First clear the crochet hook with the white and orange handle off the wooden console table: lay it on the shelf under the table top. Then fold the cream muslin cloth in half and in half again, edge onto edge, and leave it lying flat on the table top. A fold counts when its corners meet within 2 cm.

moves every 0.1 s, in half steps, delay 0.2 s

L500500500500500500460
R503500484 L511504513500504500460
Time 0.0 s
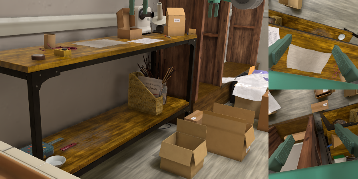C516 R643525817500600500442500419104e662482726 L506515643500600500442500419104e577482588

R508500458 L528510533500508500460e509516512
R512500431 L549518557500514500500e513524519
R517502417 L566524575500520500460
R517500413 L575526586500524500460
R517500411e509526453 L579528592500524500460e524510529
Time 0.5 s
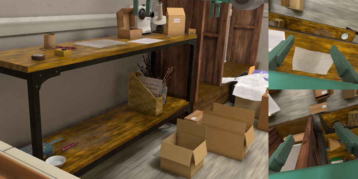C516 R644525808500600500442500419104e663487721 L512517650500600500437500422086e578484590

R515500411 L577528590500524500460e522506531
R515500409 L577526590502524500468
R517502407 L577528592502524500500
R517502409 L577528588502522500500
R517500411 L577526592500524500500
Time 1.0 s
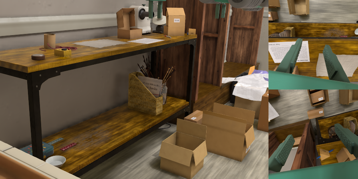C516 R648525787500600501442501419104e667496703 L530524672500600500423500437048e583487598

R515500411 L575526590500524500500
R517502409 L577528590502524500500
R517502411 L575532588502522500500
R516502417 L577534590502520500500
R512500433 L575536590502520500500
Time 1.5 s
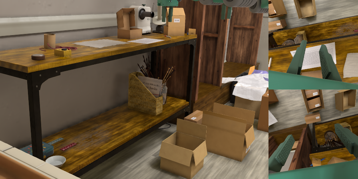C516 R652525766500600501442501419104e672498682 L549530693500600499412500453032e587488609

R508500456 L571536588502518500500
L569540584502518500500
L560536573502514500500
R500500500 L547530558502510500500
L528518537502506500500
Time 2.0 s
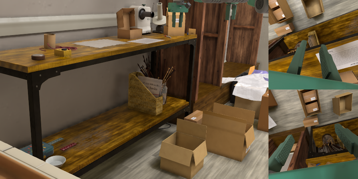C516 R655525754500600501442500419104e675498669 L566539714500600499406500467032e591486622

L511508515
hold
hold
hold
L500500500 B501499500
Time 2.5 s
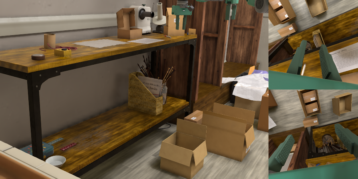C516 R655525754500600500442500419104e675498669 L571542720500600500404500471032e593484628

B507494500
B518486500
B530476500
B540467500
B546463500
B548461500
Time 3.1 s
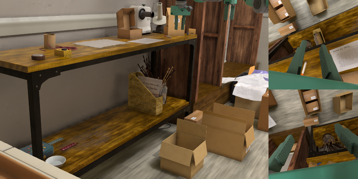C516 R653525761500600500442500419104e672498677 L569543727500600500404500471032e591484636

B545463499
R500502496 B540467499
B532474500
B519484500
hold
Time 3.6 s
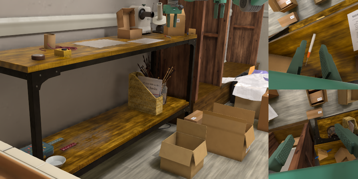C516 R645525791500600500442500419104e665498705 L561542757500600500404500471032e583484665

hold
hold
hold
hold
hold
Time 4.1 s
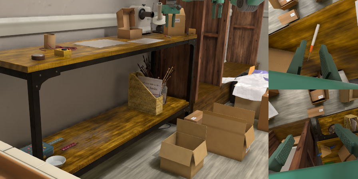C516 R644525796500600500442500419104e663498711 L560543762500600500404500471032e582484671

hold
hold
hold
L496522506
L494544508
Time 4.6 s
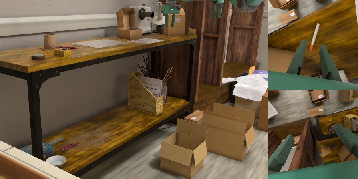C516 R643525796500600500442500419104e663498711 L560542763500600500404500471032e581484671

L493562510
L493560512
L493554510
L496546506
L498536504
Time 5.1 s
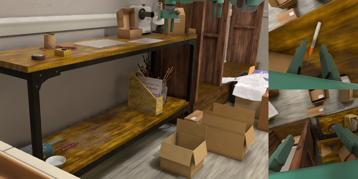C516 R643525796500600500442500419104e663498711 L559552765500600500404500471032e581485673

L500530500
L500516500
L500508500
hold
hold
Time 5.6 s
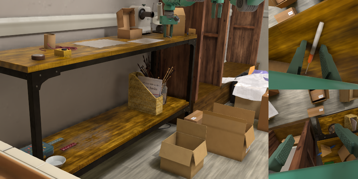C516 R643525796500600500442500419104e663498711 L558560765500600500404500471032e580486674

L500506500500500500490
L500506500500500500490
L500506500500500500490
hold
hold
L500504500500500500494
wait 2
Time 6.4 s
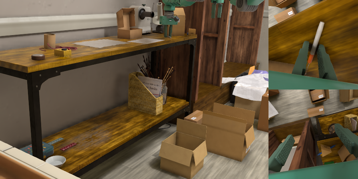C516 R643525796500600500442500419104e663498711 L558560766500600500404500471021e580486674

hold
L500502498500500500490
L500502498500500500490
L500500500500500500485
hold
hold
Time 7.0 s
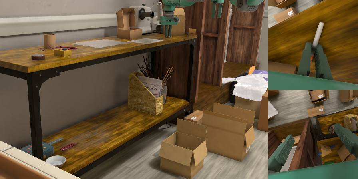C516 R643525796500600500442500419104e663498711 L558561765500600500404500471009e580486674

L500500500
hold
hold
hold
hold
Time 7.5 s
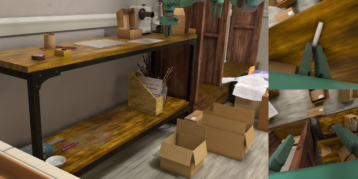C516 R643525796500600500442500419104e663498711 L558561766500600500404500471009e580486674

hold
hold
L500488500
L500464500
L500440492500502500500
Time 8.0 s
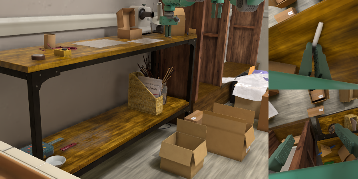C516 R643525796500600500442500419104e663498711 L558561766500600500404500471008e580486674

L499426478
L499438450500504500500
L500458420498508500500
L498482394498510500500
L498492382498512500500
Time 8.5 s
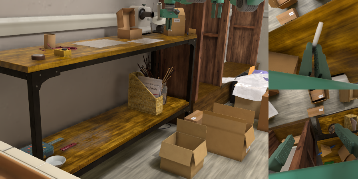C516 R643525796500600500442500419104e663498711 L558548762500600501404500472008e581488669

L497498378498512500500
L499500378498512500500
L497502376498512498500
L497502376498512498500
L497500376496512500500
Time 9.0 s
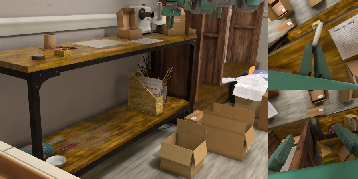C516 R643525796500600500442500419104e663498711 L558545735499600501402500481008e585501646

L497500378496512500500
L499500376498512500500
L499502376498512500500
L497500378498512500500e538496398
L497502380498512500500
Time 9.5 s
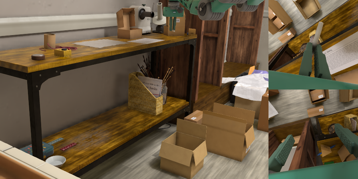C516 R643525796500600500442500419104e663498711 L557544706500600501400500491008e591506621

L498500394498510500500
L499502414498508500500
L499502444498506500500
L498502472
hold
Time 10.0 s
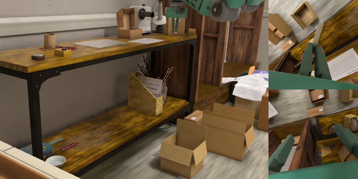C516 R643525796500600500442500419104e663497711 L557544680500600501400500500008e600505599

hold
hold
hold
B499505500
B499514500
B500526500
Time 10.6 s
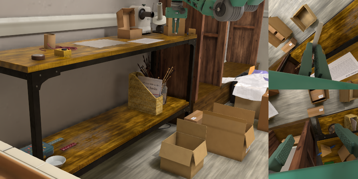C516 R643525796500600500442500419104e663498711 L557544677500600500400500501008e602505597

B500537500
B500547500
B500556500
B500562500
B500567499
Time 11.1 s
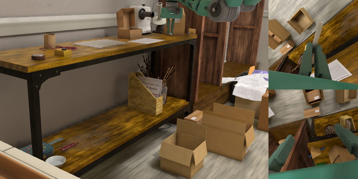C516 R634524783500600500442500419104e655498699 L547544663500600500400500501008e594505585

B500570499
B500571500
B500570500
B500567500
B500563500
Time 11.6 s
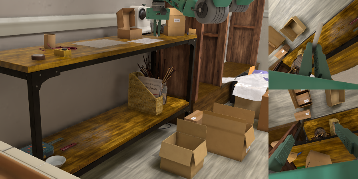C516 R613525754500600500442500419104e635498671 L527544634500600500400500501008e574505557

B500556500
B500548500
B499537500
B499526500
B500515499
